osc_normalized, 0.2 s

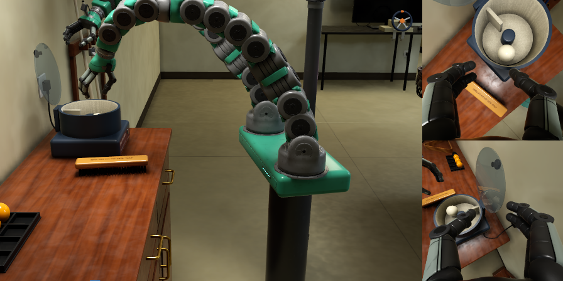R 804 -301 378, 55 61 -57, 80 -58 16, 53, tips 0 -38 146, 12 32 147, -12 32 147. L 729 -12 249, 28 -30 -91, -83 -54 -8, 58, tips 0 38 145, 12 -37 146, -12 -37 147. Camera 671 1741 693, -18 -92 -34, -98 19 0

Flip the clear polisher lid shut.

[0.237, 0.080, -0.017, -0.020, 0.003, -0.039, 0.33, 0.000, 0.044, 0.000, 0.000, -0.003, 0.000, 0.000, -0.003, 0.000, -0.009, 0.222, 0.085, -0.162, -0.084, 0.069, 0.08, 0.000, 0.000, 0.000, 0.000, 0.000, 0.000, 0.000, 0.000, 0.000]
